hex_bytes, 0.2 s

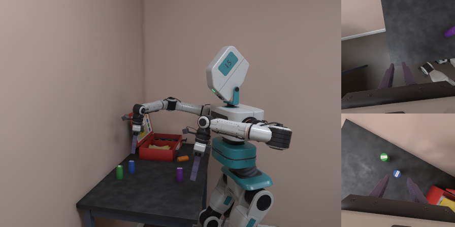R -232 517 1478, -16 99 -2, -12 0 99, 64. L 107 498 1058, -20 98 -4, 22 9 97, 29. Base. Camera 669, 0 19 98, 100 0 0

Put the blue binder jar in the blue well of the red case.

8547BC86D7F47F07E47FE800800800800800800C69800800800
